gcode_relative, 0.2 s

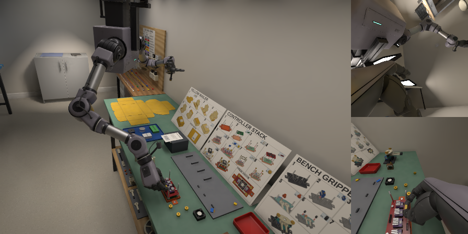R 437 -606 55, 50 28 -82, 26 -95 -16, 0, tips 15 36 124, 21 57 125, 5 45 62, -12 43 55, -28 40 51. L 358 107 416, 74 -64 18, 66 65 -39, 96, tips 15 12 123, 26 -105 124, 5 -106 125, -16 -106 122, -40 -102 103. Base. Camera 535 -1269 727, -10 89 -44, 99 15 7

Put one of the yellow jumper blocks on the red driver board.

T1 G91 G1 X0.4 Y-0.2 Z-0.4 A0.0 B0.0 C0.0 S0.4
